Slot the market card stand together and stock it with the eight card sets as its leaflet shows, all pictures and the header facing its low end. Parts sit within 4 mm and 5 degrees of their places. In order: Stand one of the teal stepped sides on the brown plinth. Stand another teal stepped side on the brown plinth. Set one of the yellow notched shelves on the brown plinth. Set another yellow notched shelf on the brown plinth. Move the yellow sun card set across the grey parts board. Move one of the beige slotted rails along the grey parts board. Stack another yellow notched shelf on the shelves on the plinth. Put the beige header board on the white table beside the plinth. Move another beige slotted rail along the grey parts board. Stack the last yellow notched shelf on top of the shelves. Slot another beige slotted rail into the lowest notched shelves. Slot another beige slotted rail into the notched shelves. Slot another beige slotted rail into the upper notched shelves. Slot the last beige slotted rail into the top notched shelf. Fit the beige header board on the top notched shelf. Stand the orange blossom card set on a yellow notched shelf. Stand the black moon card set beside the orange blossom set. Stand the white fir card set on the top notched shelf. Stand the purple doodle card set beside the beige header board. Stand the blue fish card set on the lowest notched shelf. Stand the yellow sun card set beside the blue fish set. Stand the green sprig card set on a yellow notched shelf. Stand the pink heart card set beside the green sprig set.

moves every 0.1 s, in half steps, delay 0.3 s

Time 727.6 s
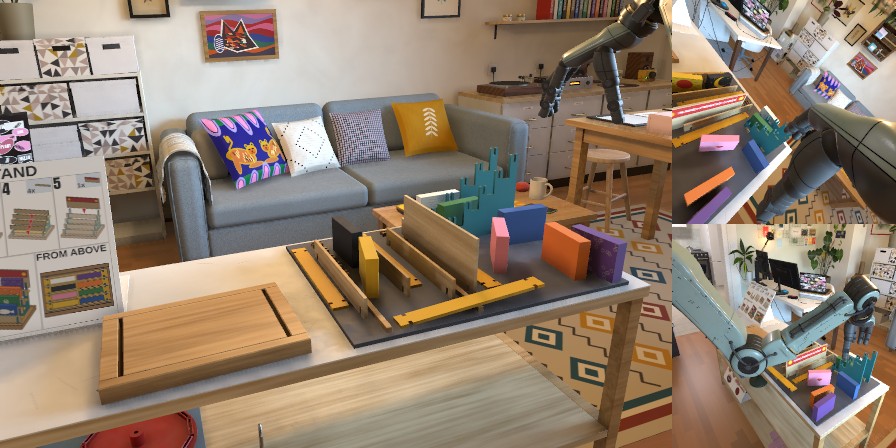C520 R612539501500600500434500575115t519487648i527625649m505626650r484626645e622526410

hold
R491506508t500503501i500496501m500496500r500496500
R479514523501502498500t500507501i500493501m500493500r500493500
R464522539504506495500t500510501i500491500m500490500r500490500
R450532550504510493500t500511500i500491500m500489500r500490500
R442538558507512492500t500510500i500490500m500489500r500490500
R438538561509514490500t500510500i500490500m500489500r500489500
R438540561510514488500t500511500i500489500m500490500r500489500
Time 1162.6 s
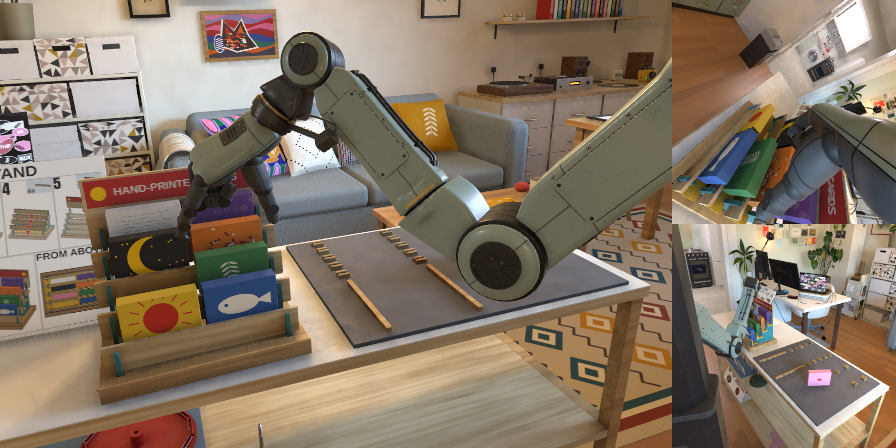C520 R456562432486594532407499464082t520487648i519625648m508552590r487548580e547561393

R592496548490534507500
R594504550488538507500
R594510550487542509500
R594512548487546509500
R594512548488550507500
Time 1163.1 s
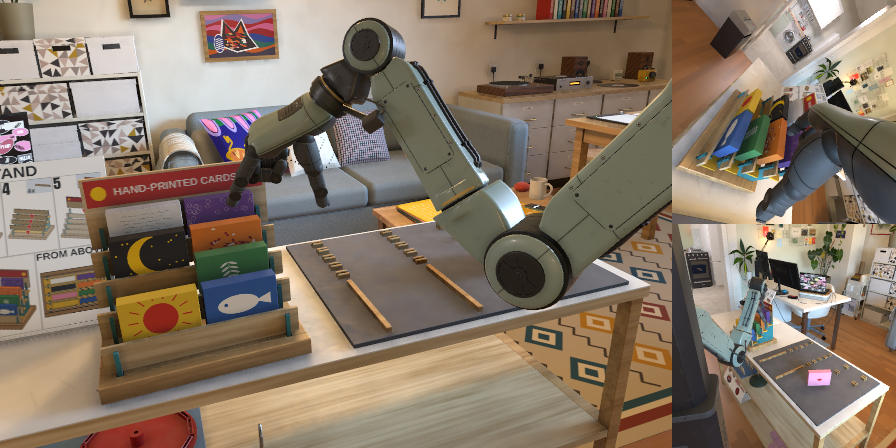C520 R475558441487595529401490488082t520487648i519625648m508552590r487548580e556566395

R594514548488552507500
R592514550488552507500
R590514549486552504500
R589514547486554504500
R589514547488554505500
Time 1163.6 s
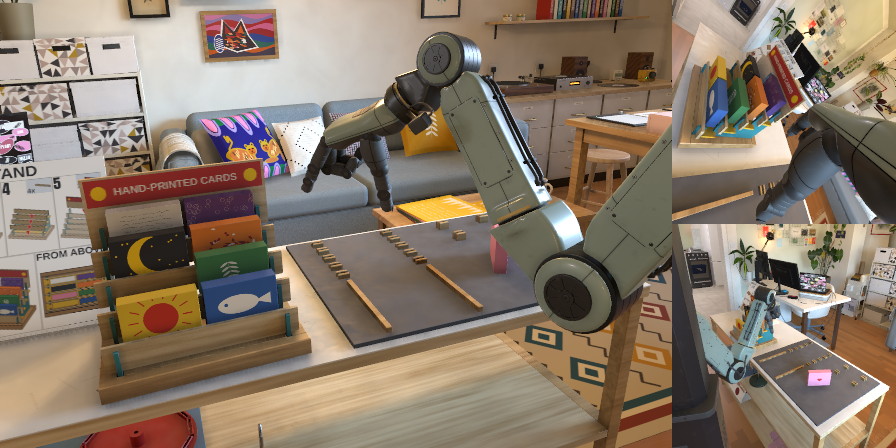C520 R504561456490597521410483540082t520487648i519625648m508552590r487548580e574575392

R589514547489554503500
R589514547489554501500
R590514547489554501500
R592514550490554499500
R594516550490552499500
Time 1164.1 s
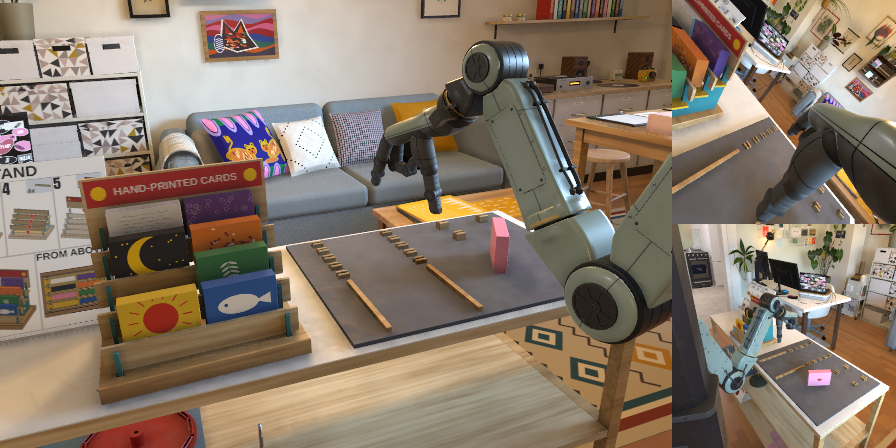C520 R529565469494599512442487581082t520487648i519625648m508552590r487548580e582577391

R594516550492550498500
R594518550492548498500
R592522548492544498500
R590526547495540496500
R583532545495534494500
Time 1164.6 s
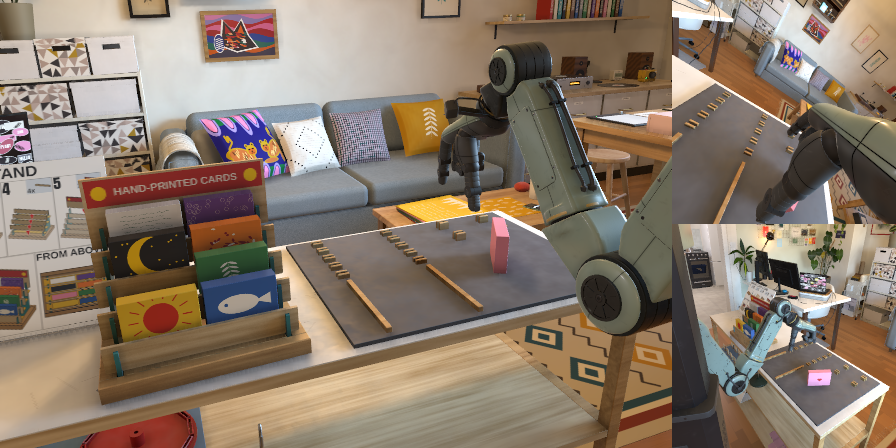C520 R556570482497600504488495599082t520487648i519625648m508552590r487548580e587576395

R565538534497526497500
R545542524499520498500
R525542514499512498500
R509536505
R502522501501502498500
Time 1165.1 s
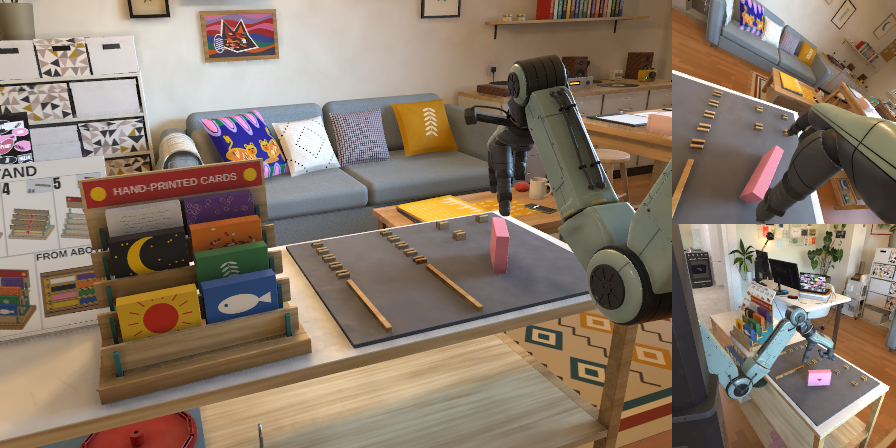C520 R576579492499600500517500599082t520487648i519625648m508552590r487548580e592576397

hold
hold
hold
hold
hold
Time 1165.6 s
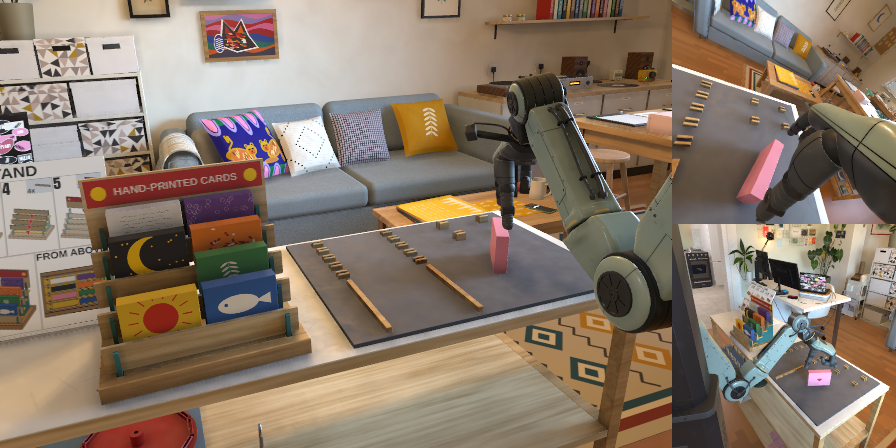C520 R577584493500600500519500598082t520487648i519625648m508552590r487548580e592577395

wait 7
R500522500
R500542500
R500540500
R500528500
R501516498
hold
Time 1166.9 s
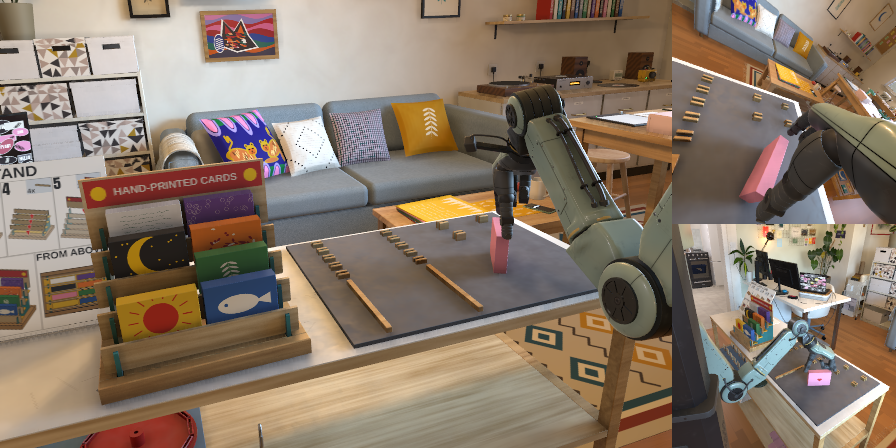C520 R577590493500600500519500598082t520487648i519625648m508552590r487548580e593578392

hold
Rt500506501i500493502
R500500500t500509501i500490502
Ri500491501
Rt500501500i500498500
Rt500511502i500490502m500500498r500500499
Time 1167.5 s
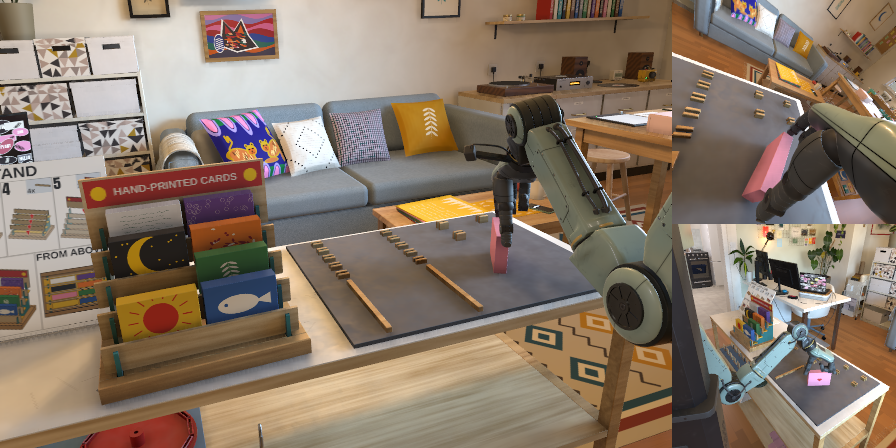C520 R577593493500600500519500598077t520491648i520621649m508552590r487548580e593579391

Rt500522503i500480503m500500496r500500496
Rt500531503i501471503
Rm500500496r500500496
Rt501530502i502470502m500500496r500500497
Rm500500496r500500497
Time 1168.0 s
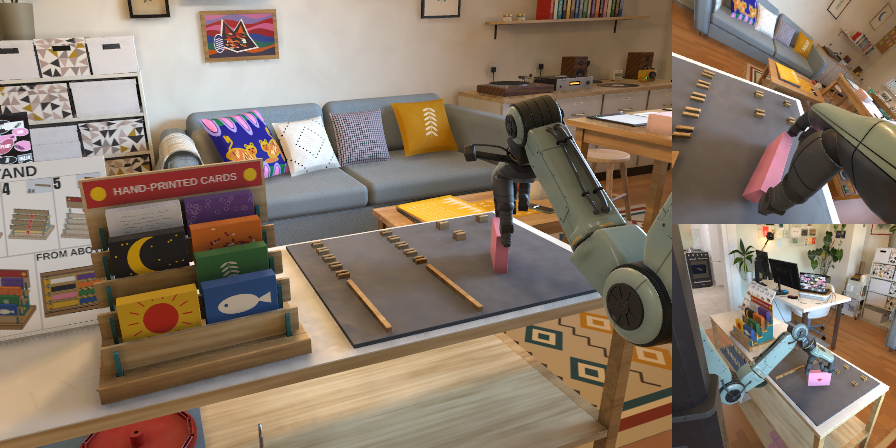C520 R577593493500600500519500598071t520494649i519617650m508552588r487548578e593579391

Rm500500496r500501497
R500498500
R500490500m500500496r500501497
R500478500
R500466500m500501497r500501497
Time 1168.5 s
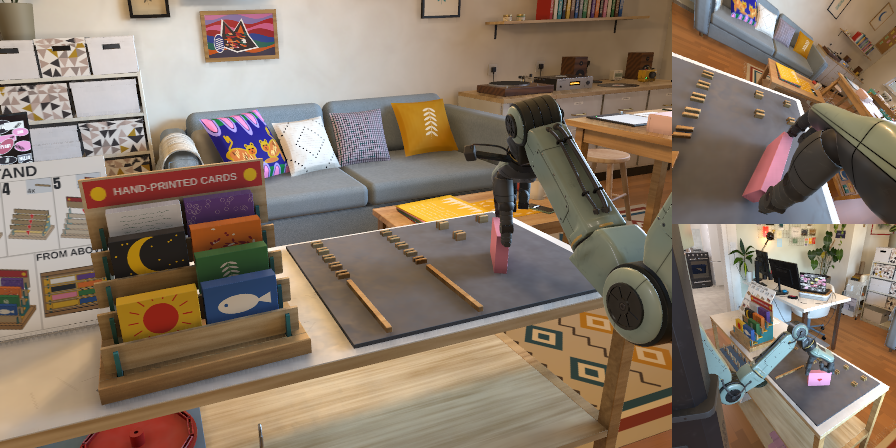C520 R577593493500600500519500598070t519495649i519616650m508552581r487549572e593579391

R500458500
R500460500
R500466500m500501499r500502499
R500482500
R500494500
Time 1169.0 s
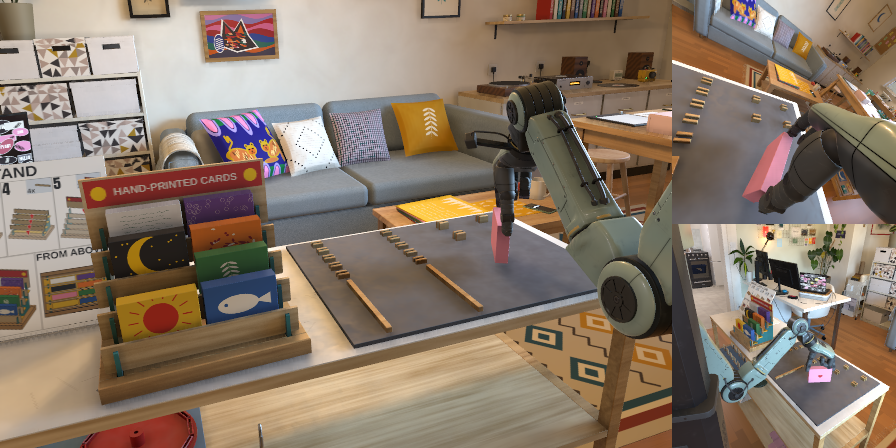C520 R577585493500600500519500598070t519495649i520616650m508553576r487550568e592577395

hold
hold
R500496500
R500490500e500492500
R500480500e501480498
R501470498e501472498
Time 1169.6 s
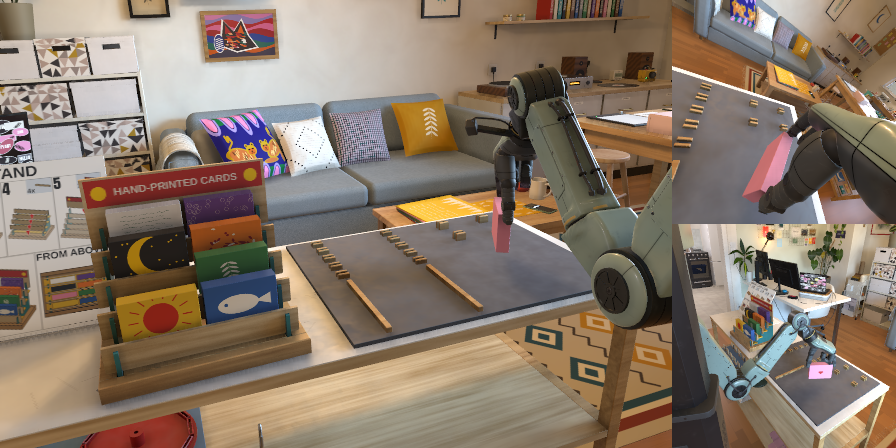C520 R577581493500600500519500598071t519495649i520616650m508554576r487552567e592576397

R501464498e500466500
R500456500e499460502
R500448500e498456506
R500450500e499458504
R500458500e500460500
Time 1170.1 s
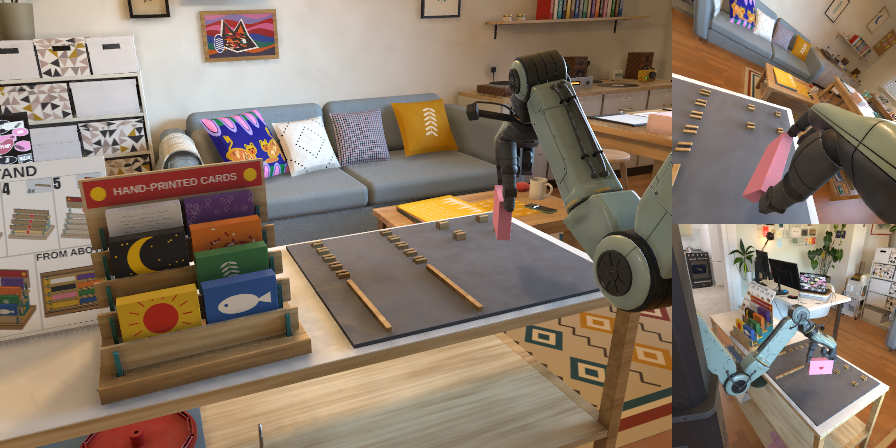C520 R577572493500600500519500598071t519495649i520616650m508554576r487552567e592568397

R500460500e501460498
R500460500e501460498
R500458500e500460500
R501458498e500460500
R501458498e501460498
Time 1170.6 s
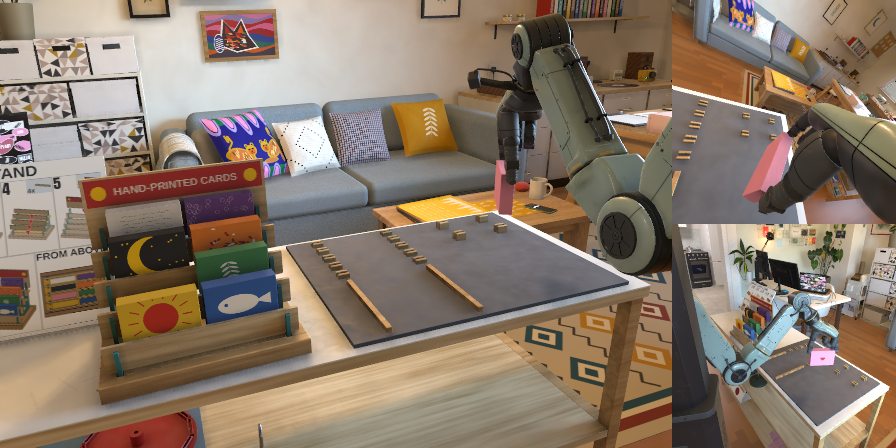C520 R577560493500600500519500598071t519495649i520616650m508554576r487552567e592556397

R500458500e501460498
R500458500e500458500
R500458500e500458500
R500456500t502530502e500458500
R500456500e500458500
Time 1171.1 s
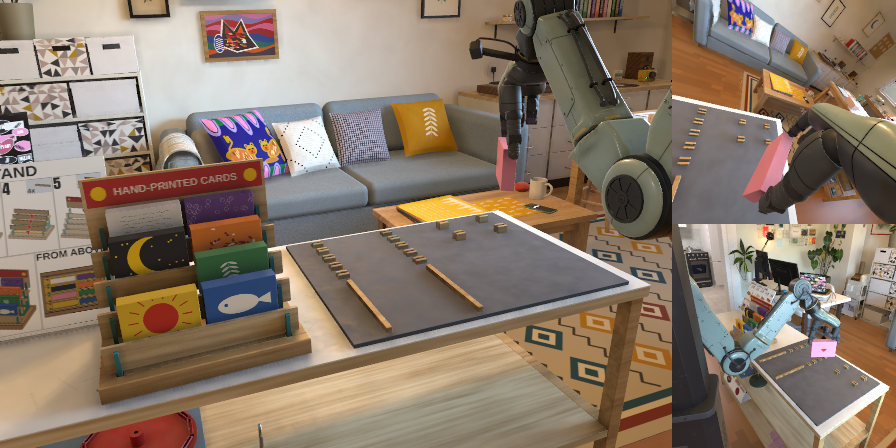C520 R577548493500600500519500598071t519495649i520616650m508554576r486552567e592545397

R500458500e501460498
R500460500e501460498
R501460498e501460498
R501458498e501460498
R500458500e500460500
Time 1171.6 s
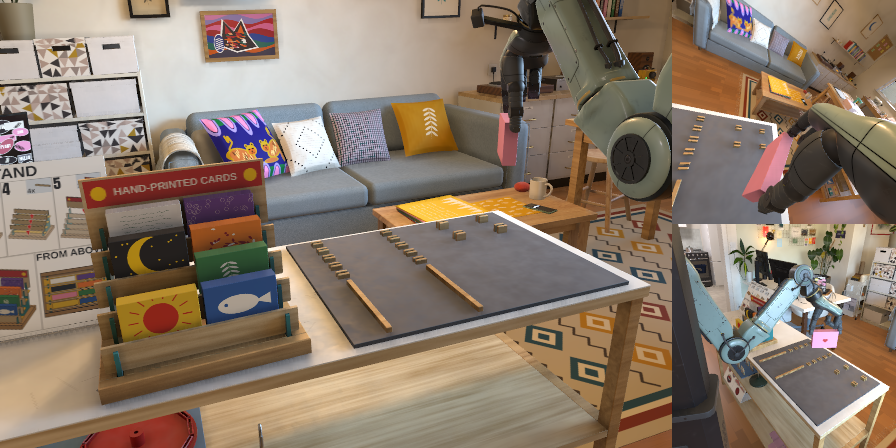C520 R577537493500600500519500598071t520495649i520616650m508554576r486552567e592533397

R500458500e500460500
R500460500e501460498
R500466500e502462494
R500474500e502466492
R500482500e502480494
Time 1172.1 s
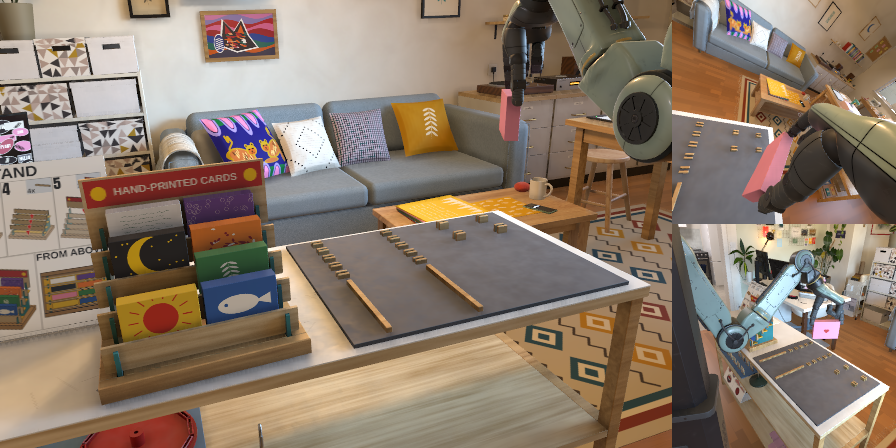C520 R577525493500600500519500598071t520495649i520616650m508554576r486552567e592521397

hold
hold
hold
hold
hold
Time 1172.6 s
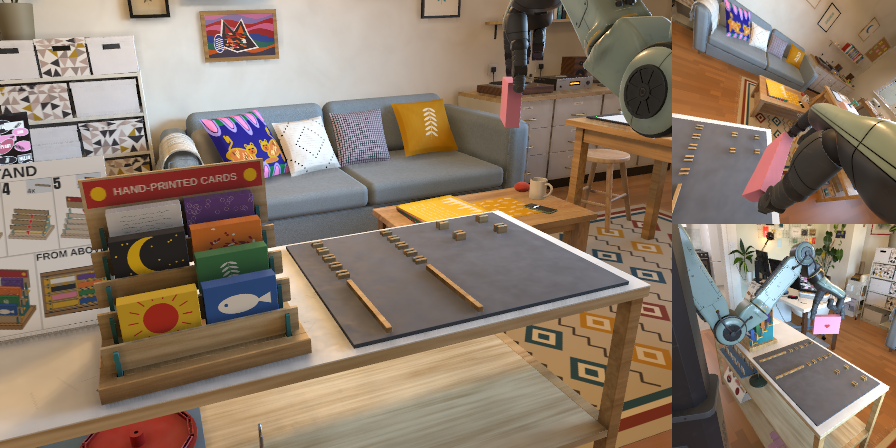C520 R577522493500600500519500598071t520495649i520616650m508554576r486552567e592516396

hold
B500500505
B500500513
B499500522
R497498497 B499500531
B499500539
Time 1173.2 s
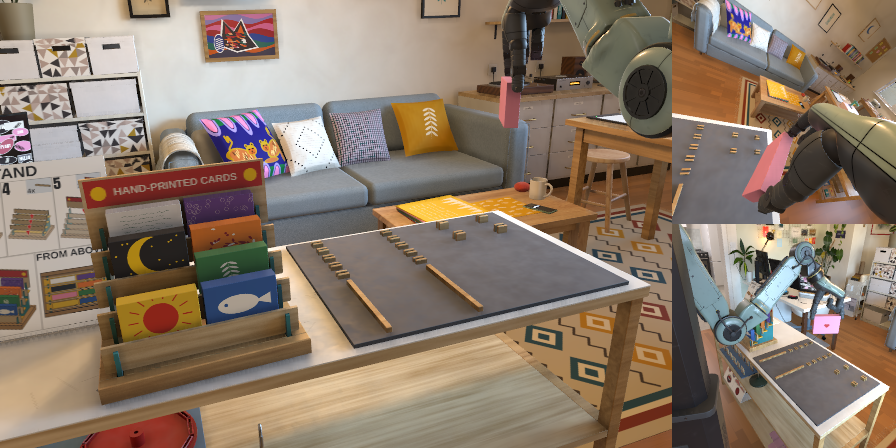C520 R575521492500600500517500598071t520495649i520616650m508554576r486552567e591516396

B499500545
B499500551
B499500556
B498500560
B498500563
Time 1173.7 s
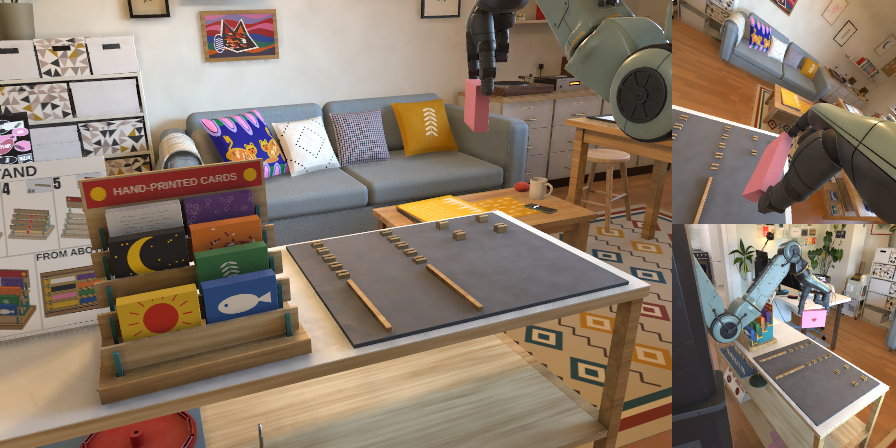C520 R554521483500600500502500600071t520495649i520616650m508554576r486552567e586516391

R501498498 B499500564
B499500563
B498500562
B498500559
B499500555
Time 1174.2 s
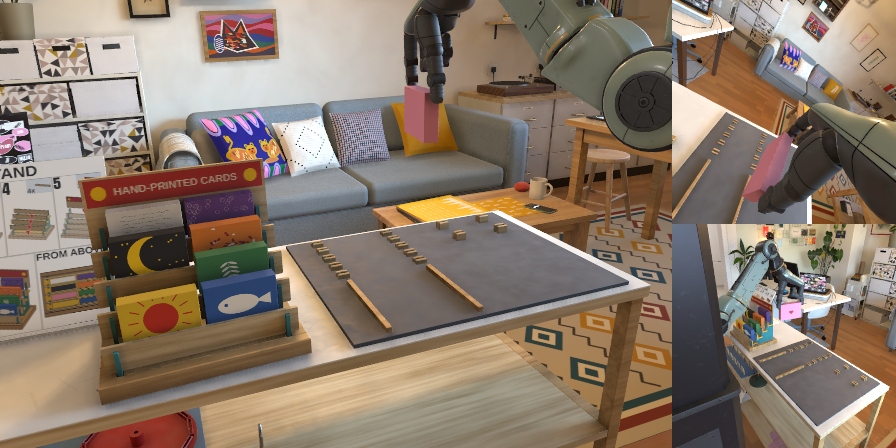C520 R527521463500600500478500597071t520495649i520616650m508554576r487552567e580516381

Rt500530501 B499500549
B499500543
B499500536
B500500528
R501498502 B500500520
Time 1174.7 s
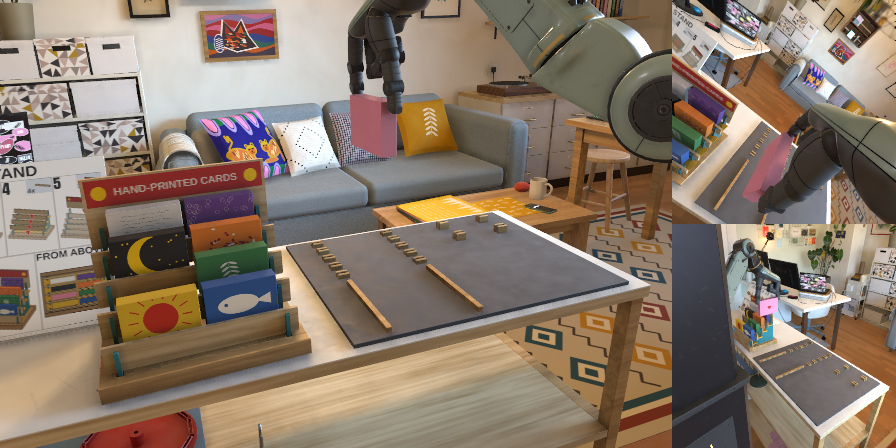C520 R508521442500600500458500591071t520495649i520616650m508554576r487552567e577516372

B500500511
R501498502 B501500503
B507500497
B516500493
B525500491
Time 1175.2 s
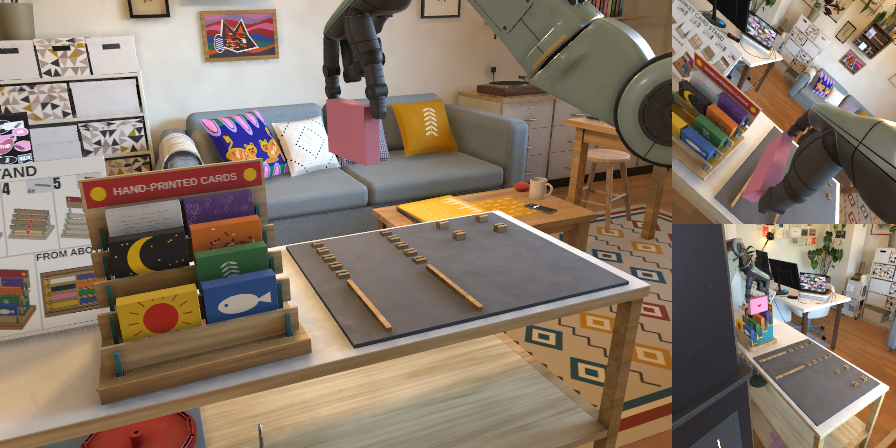C520 R503521434500600500452500588071t520495649i520616650m508554576r486552567e576516369

B532499488
B539499485
B546499485
R500500500 B551499483
B555499481
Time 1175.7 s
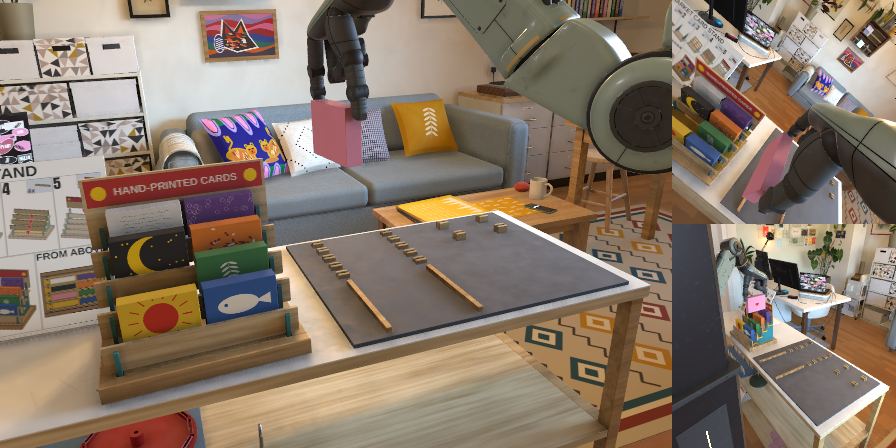C520 R494521431500600500456500590071t520495649i520616650m508554576r487552567e564516363

B558499480
B560499479
B560499478
B559499479
B557499480
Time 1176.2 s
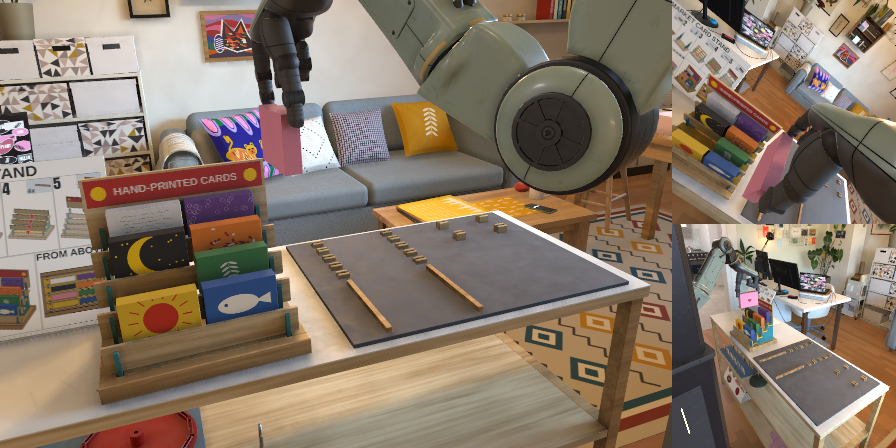C520 R474521423500600500463500593071t520495649i520616650m508554576r487552567e539516350

B553499481
B548499482
B542499485
B536499488
B528500491
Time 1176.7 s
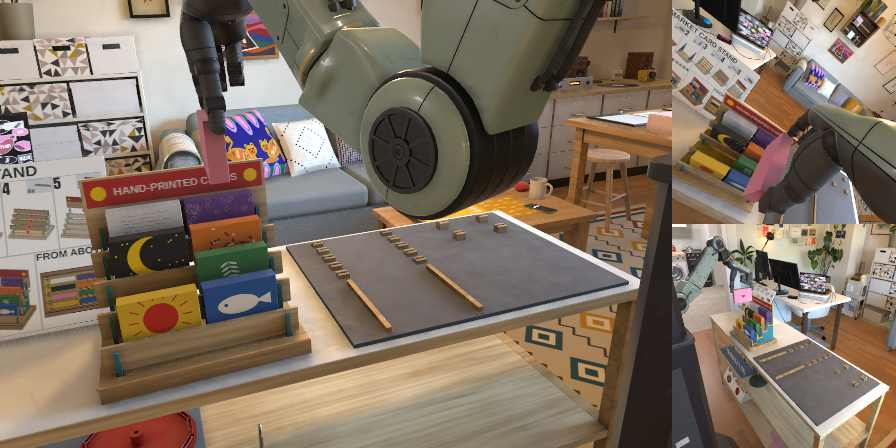C520 R453521417500600500470500595071t520495649i520616650m508554576r486552567e513516340

B520500494
B511500496
hold
hold
R493512496502516501500 B500500500
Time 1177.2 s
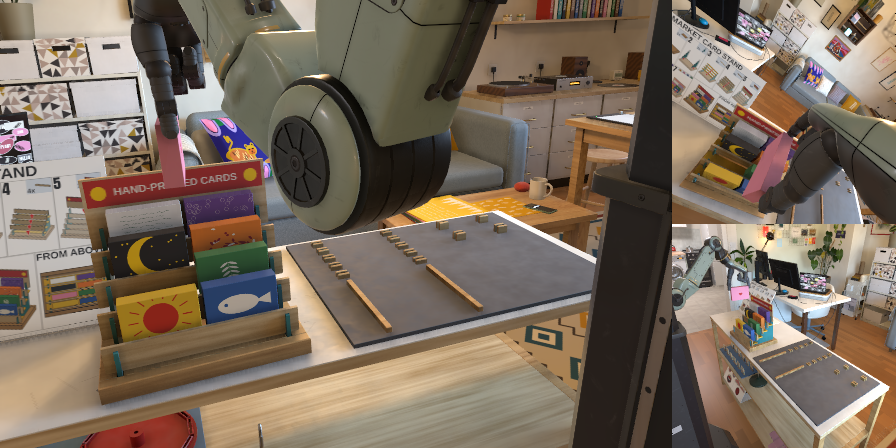C520 R443522415501600500473500596071t520495649i520616650m508554576r486552567e501516335

R479528488504534501500
R477536472504544501500
R488536463503552503500
R502538465503554503500
R506538471503554503500
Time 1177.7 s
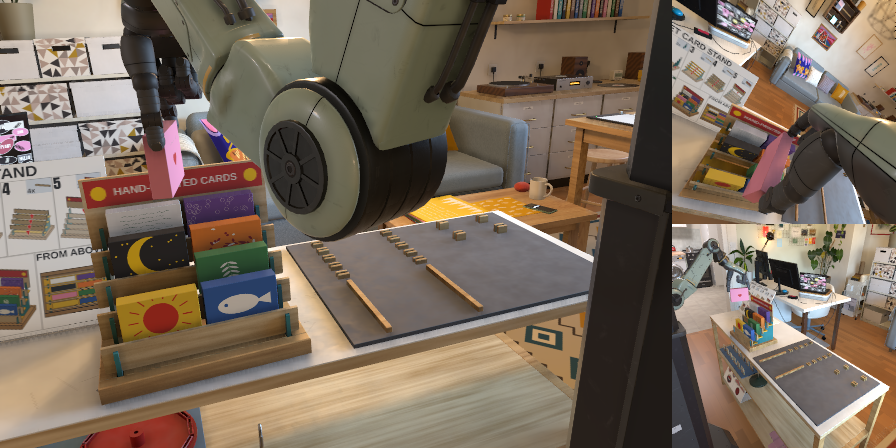C520 R441527412500600502495498600071t520495649i520616650m508554576r486552567e499517332

R501540482505554506500
R493542494505554506500
R484544506503554505500
R478544517502554507500
R473542528502552507500
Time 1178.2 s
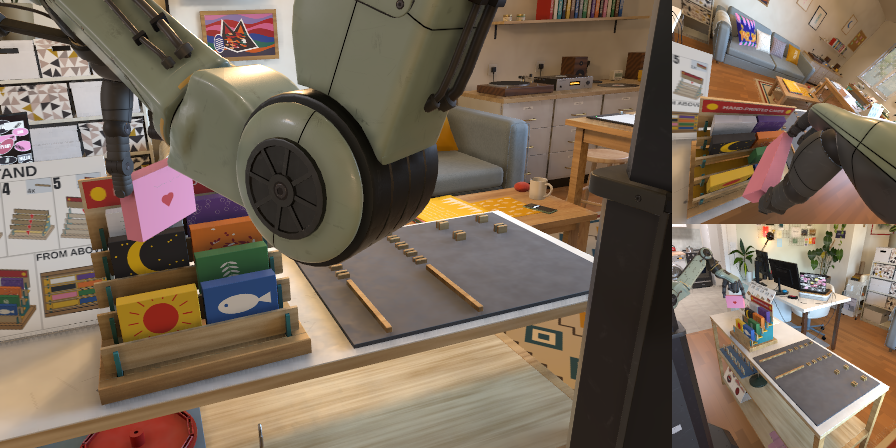C520 R441538406497600507547495588071t520495649i520616650m508554576r486552567e496517327

R470540533502548507500
R472540533502544507500
R473542530500538506500
R476542524500534506500
R487544517499526504500
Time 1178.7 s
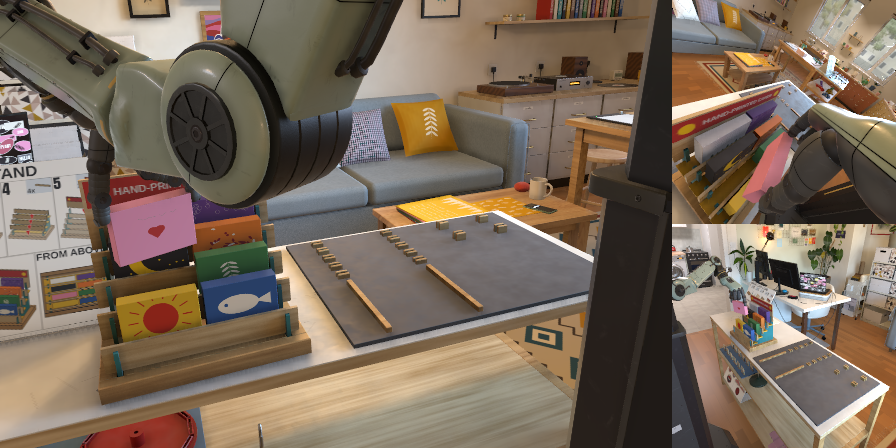C520 R433551414495599511583498556071t520495649i520616650m508554576r486552567e482509337

R495546509499516502500
R499542502499508502500
R501534498
R501520498
hold
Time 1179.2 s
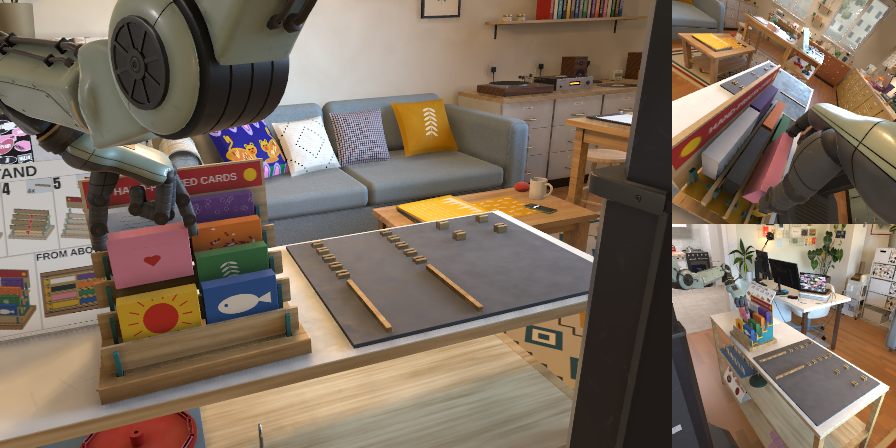C520 R429564418495599512593500536071t520495649i520616650m508554576r486552567e474501344

hold
hold
R501500498
R502504492506500502500
R503510488512500503500
R506514485515500506500
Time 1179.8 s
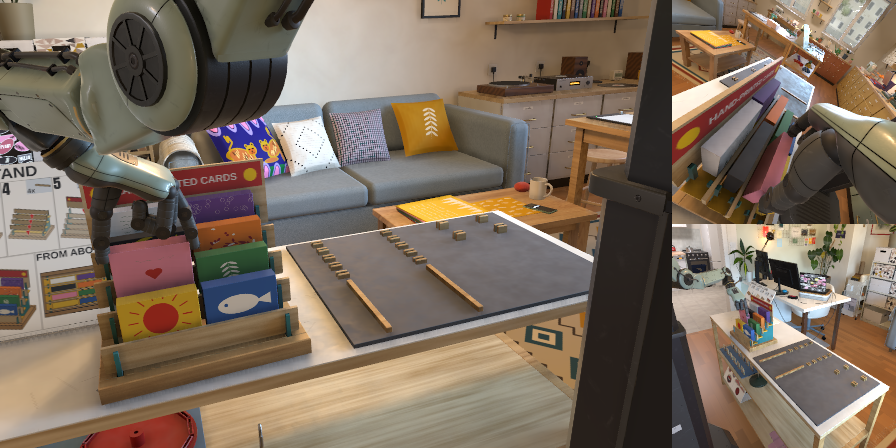C520 R429566418495599512593501536071t520495649i520616650m508554576r486552567e474501344

R506516487515500506500
R504516493
R500514500500500500500
R499512504494500498500
R496510507492500498500
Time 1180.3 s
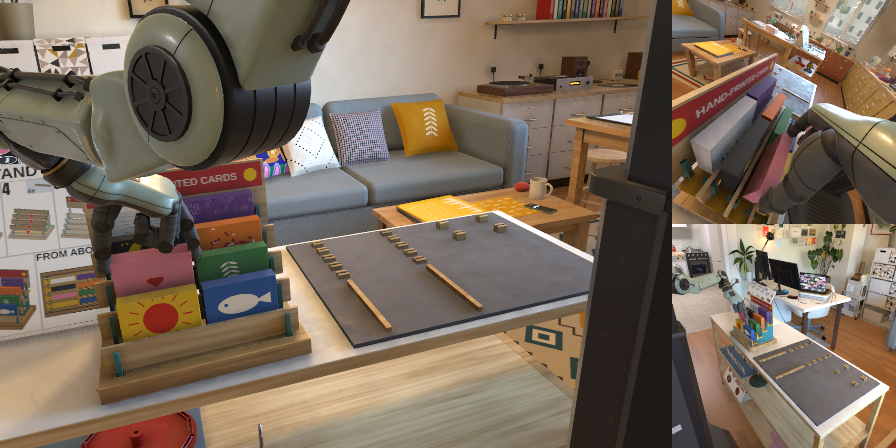C520 R430570415491597522593500536071t520495649i520616650m508554576r486552567e479506338

R496508507492500498500
R499506504493500496500
R499504502494500498500
R499504502
Rt502530502i501471502
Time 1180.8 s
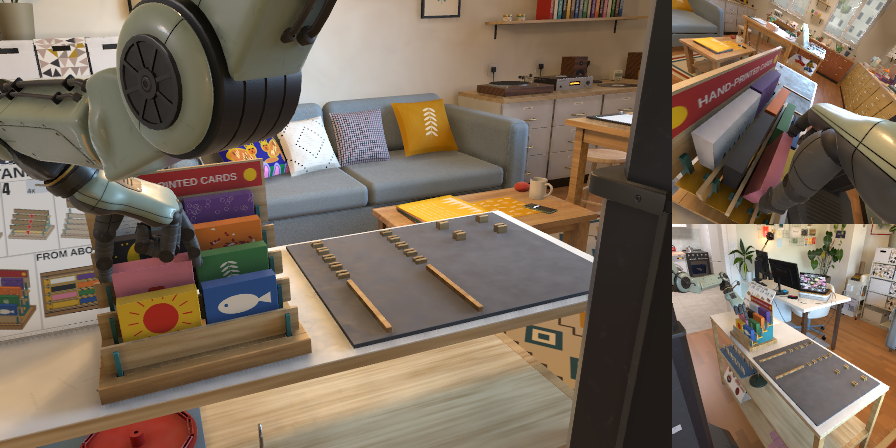C520 R430573416493598517593500536071t520495649i520616650m508554576r486552567e475503342

hold
hold
hold
Rt500515502i500486502
Rt499500500i501500500
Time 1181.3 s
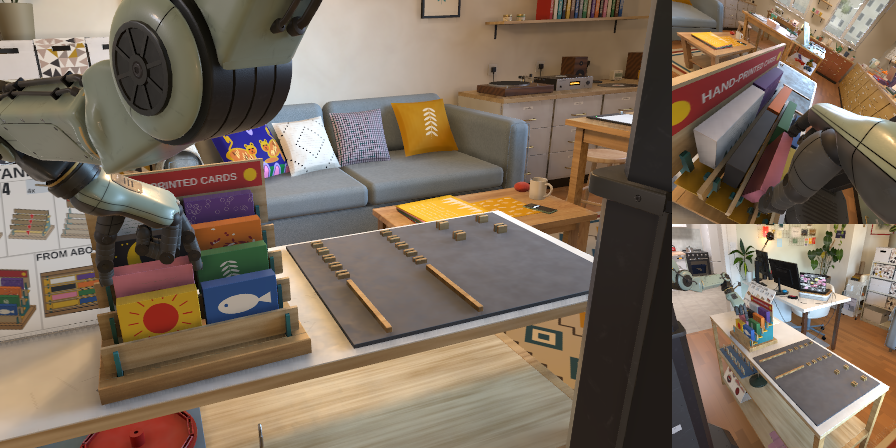C520 R430574417493599515593501536071t520495649i519616650m508554576r486552567e475502343

Rt500499500i500501500
hold
Ri500500501
Rt500500501
Rt500498500i500503499m500500501r500500501
Rt500496499i500506498m500499506r500498505
